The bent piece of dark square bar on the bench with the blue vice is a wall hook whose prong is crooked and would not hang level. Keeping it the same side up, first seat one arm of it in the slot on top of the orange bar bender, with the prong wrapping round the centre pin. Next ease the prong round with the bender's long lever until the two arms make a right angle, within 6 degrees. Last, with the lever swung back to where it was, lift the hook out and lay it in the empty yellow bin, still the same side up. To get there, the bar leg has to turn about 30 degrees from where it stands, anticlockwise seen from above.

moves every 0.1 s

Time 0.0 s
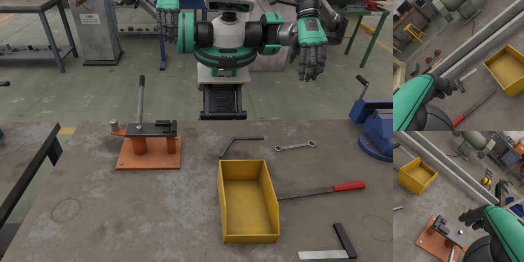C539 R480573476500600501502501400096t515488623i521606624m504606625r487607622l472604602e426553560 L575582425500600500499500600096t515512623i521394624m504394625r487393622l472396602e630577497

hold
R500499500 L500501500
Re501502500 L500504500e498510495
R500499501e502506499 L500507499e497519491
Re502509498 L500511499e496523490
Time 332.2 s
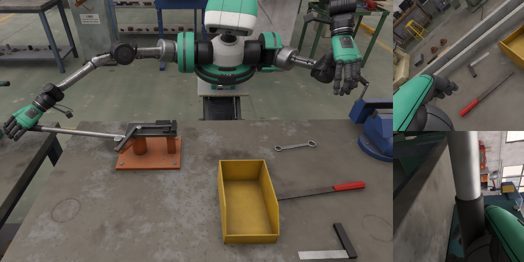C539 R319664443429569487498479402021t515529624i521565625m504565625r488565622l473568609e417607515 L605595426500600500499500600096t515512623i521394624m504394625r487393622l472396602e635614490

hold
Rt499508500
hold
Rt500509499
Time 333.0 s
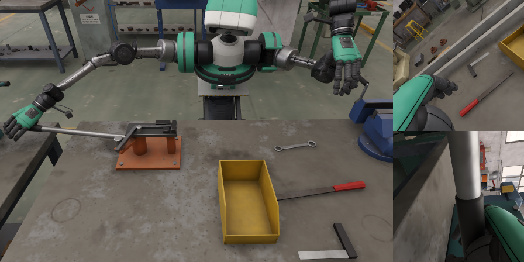C539 R319664443428569487498479402021t515528625i521565625m504565625r488565622l473568609e417607515 L605595426500600500499500600096t515512623i521394624m504394625r487393622l472396602e635614490

hold
hold
hold
hold
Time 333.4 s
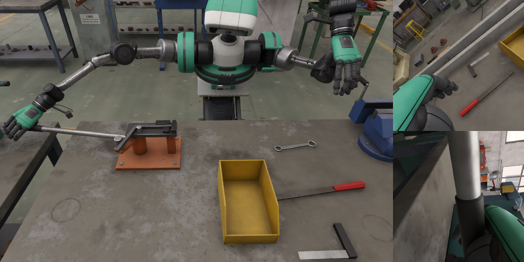C539 R319664442429569487498479402021t515529624i521565625m504565625r488565622l473568609e417607515 L605595426500600500499500600096t515512623i521394624m504394625r487393622l472396602e635614490

hold
hold
hold
hold
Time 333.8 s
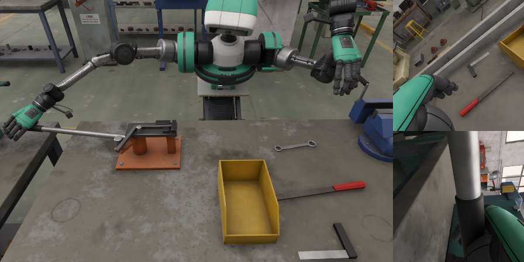C539 R319664442429569487498479402021t515529624i521565625m504565625r488565622l473568609e417607515 L605595426500600500499500600096t515512623i521394624m504394625r487393622l472396602e635614490

hold
hold
R505501486t499508499
hold
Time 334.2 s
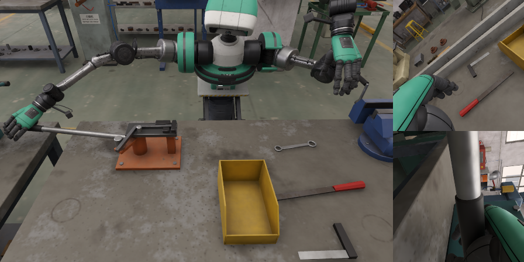C539 R319664442429569487498479402021t515529624i521565625m504565625r488565622l473568609e417607515 L605595426500600500499500600096t515512623i521394624m504394625r487393622l472396602e635614490

hold
hold
hold
hold
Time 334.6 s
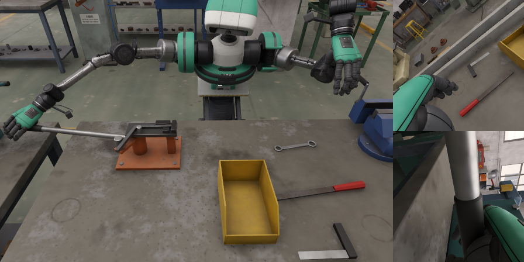C539 R319664442429569486497477403022t515528624i521565625m504565625r488565622l473568609e417608515 L605594426500600500499500600096t515512623i521394624m504394625r487393622l472396602e635614490

Rt499510499
hold
hold
Rt500511498
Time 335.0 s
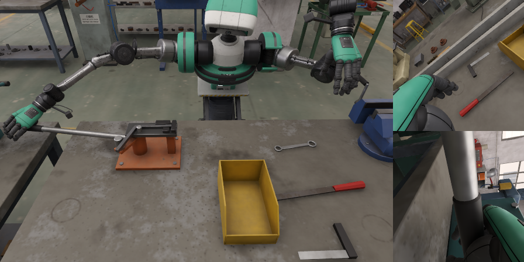C539 R319664442430570486496475403023t514527625i521565625m504565625r488565622l473568609e417608516 L605594427500600499499501600096t515512623i521394624m504394625r487393622l472396602e635614490

R506501486t500512498
hold
hold
Rt501511498
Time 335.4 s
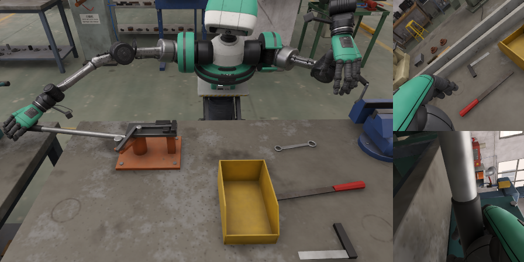C539 R319664442431570485494474404022t514528624i521565625m504565625r488565622l473568609e417608516 L605594427500600499499501600096t515512623i521394624m504394625r487393622l472396602e635614490

hold
hold
Rt501511499
R499504495501500500500t501510499r500501500
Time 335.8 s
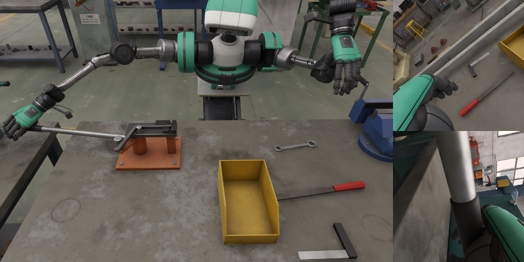C539 R319664442431571484493472404021t515529624i521565625m504565625r488565622l473568609e417608516 L605594427500600499499501600096t515512623i521394624m504394625r487393622l472396602e635614490

hold
R501507495
R504505494t499507499
R503504493t500506499
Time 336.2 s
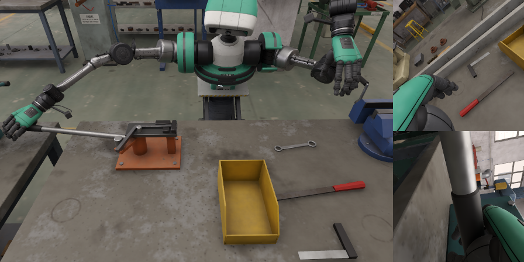C539 R318664442431570481496471404017t515533624i521565625m504565625r488566622l473568609e416609518 L605595426500600500499500600096t515512623i521394624m504394625r487393622l472396602e635614490

R503503494
R503503493508503501500t501503499
R502502492513504502500
R503501491510503502500t502501500
